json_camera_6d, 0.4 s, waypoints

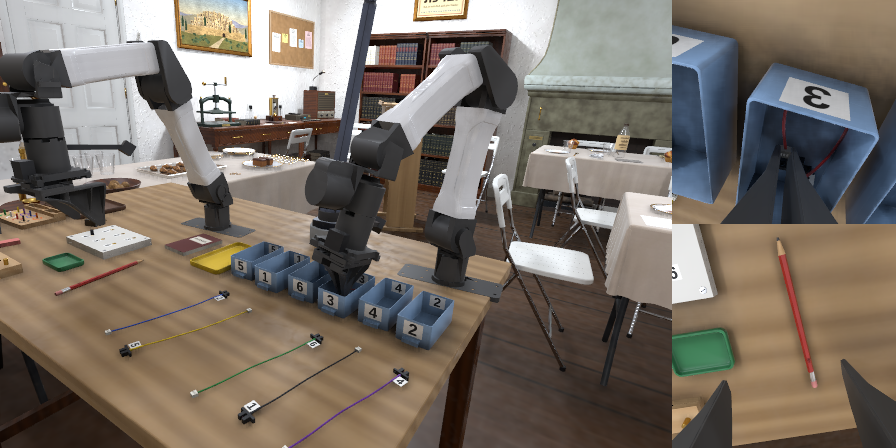R -451 -15 744, 0 95 30, 87 15 -48, 75. L 14 115 713, -31 93 20, 80 37 -48, 7. Camera 1153, 4 -95 -31
{"right": {"position": [-0.451, -0.015, 0.744], "rotation": [0.500, -0.265, 0.825, 0.866, 0.149, -0.477], "gripper": 0.075}, "left": {"position": [0.014, 0.115, 0.713], "rotation": [0.516, -0.012, 0.856, 0.799, 0.367, -0.477], "gripper": 0.007}}

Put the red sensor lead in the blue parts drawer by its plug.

{"right": {"position": [-0.451, -0.015, 0.744], "rotation": [0.500, -0.265, 0.825, 0.866, 0.149, -0.477], "gripper": 0.075}, "left": {"position": [0.014, 0.115, 0.713], "rotation": [0.516, -0.011, 0.857, 0.799, 0.367, -0.477], "gripper": 0.022}}
